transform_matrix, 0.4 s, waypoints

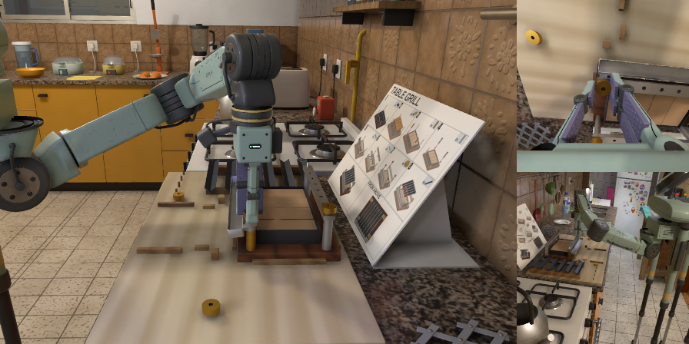R 639 -234 104, 0 0 -100, 12 99 0, 23. Base. Camera 481 -860 401, 25 91 -34, 97 -26 1
matrix: -0.992 0.123 -0.003 0.639 0.123 0.992 0.001 -0.234 0.004 0.001 -1.000 0.104; gripper: 0.023
base: 0.000 0.000 0.000

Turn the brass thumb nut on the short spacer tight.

matrix: -0.433 0.901 -0.001 0.640 0.901 0.433 0.004 -0.233 0.004 0.001 -1.000 0.104; gripper: 0.015
